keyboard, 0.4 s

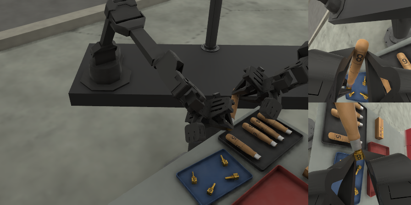R 214 594 615, 72 70 0, 64 -66 -40, 13. L 254 557 720, -62 68 40, 74 67 1, 21. Camera 722, 0 63 78, 100 0 0

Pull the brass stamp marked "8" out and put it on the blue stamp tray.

R> f10 w2 k3 e1 l8 x10 L> f11 w5 i3 q1 j8 x10
